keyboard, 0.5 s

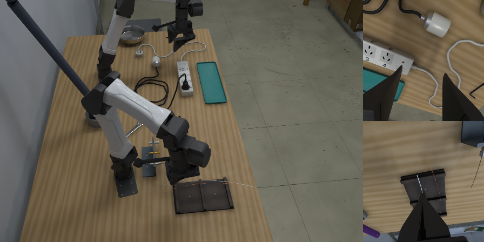R -31 931 608, 14 99 2, -12 0 99, 0. L -45 918 1379, -2 100 -2, -31 1 95, 75. Camera 1028, 0 72 69, 100 0 0

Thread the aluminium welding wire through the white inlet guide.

R> d3 w114 i1 e4 j1
